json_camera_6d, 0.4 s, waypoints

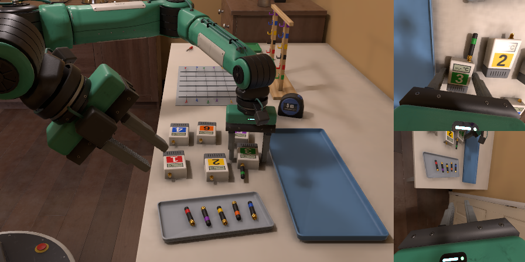R -63 29 531, 66 51 55, 67 -74 -11, 26. L 121 57 951, -1 88 47, -100 -4 7, 66. Camera 506, 0 -89 -46
{"right": {"position": [-0.063, 0.029, 0.531], "rotation": [-0.344, -0.439, 0.830, 0.667, -0.736, -0.113], "gripper": 0.026}, "left": {"position": [0.121, 0.057, 0.951], "rotation": [-0.079, 0.467, -0.881, -0.997, -0.042, 0.067], "gripper": 0.066}}

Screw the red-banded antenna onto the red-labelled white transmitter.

{"right": {"position": [-0.063, 0.029, 0.531], "rotation": [-0.344, -0.440, 0.830, 0.668, -0.736, -0.113], "gripper": 0.026}, "left": {"position": [0.114, 0.007, 0.910], "rotation": [-0.231, 0.455, -0.860, -0.973, -0.114, 0.201], "gripper": 0.066}}
